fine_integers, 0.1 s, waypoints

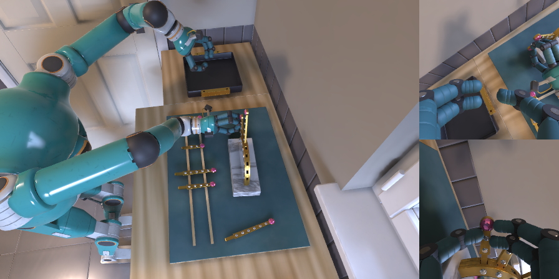R 697 69 99, 100 -7 1, -2 -17 99, 9, tips 0 -16 130, 12 13 130, -12 7 131. L 598 227 261, 64 -1 -77, -44 -82 -36, 18, tips 0 18 130, 12 -17 131, -12 -17 131. Base. Camera 538 -531 853, 4 59 -81, 100 -10 -2
69652,6940,9938,13530,10688,12861,888,0,-1572,13009,1152,1336,13037,-1151,716,13054,59813,22718,26105,-26546,8290,-9722,1819,0,1841,12988,1152,-1710,13086,-1151,-1666,13078,0,0,0

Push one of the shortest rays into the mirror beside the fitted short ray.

69591,5719,9511,13538,10679,12862,0,0,-971,12618,1152,1031,12923,-1152,111,12656,59833,22620,26029,-26499,8379,-9761,1808,0,1906,12981,1151,-1719,13079,-1152,-1763,13071,1,5,-2
